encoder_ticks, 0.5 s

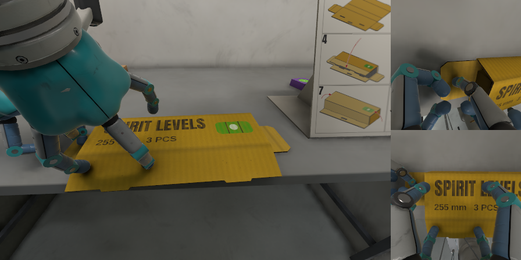R joints 101 16 -90 114 -108 89 92, 342 7 61, 41 -12 -91, -81 -51 -30, 100, tips 0 -59 123, 59 0 123, 0 55 125, -53 0 125. L joints 70 45 -72 104 -91 68 13, 416 84 16, -8 -34 -94, 56 -79 24, 7, tips 0 1 124, 19 0 91, 0 -20 91, -19 0 91. Torso joints 379. Base. Head -21 36. Camera 156 -31 185, 75 -29 -59, -36 -93 0
3200,2227,1020,3348,819,3055,3094,100,0,-59,123,59,0,123,0,55,125,-53,0,125,2849,2562,1231,3233,1015,2820,2196,7,0,1,124,19,0,91,0,-20,91,-19,0,91,379,0,0,2048,1808,2463

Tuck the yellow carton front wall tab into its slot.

3192,2222,996,3334,798,3050,3088,104,0,-59,123,59,0,123,0,59,123,-61,0,123,2844,2553,1224,3220,1011,2817,2191,18,0,12,129,19,0,91,0,-20,91,-20,0,91,378,0,0,2048,1808,2463
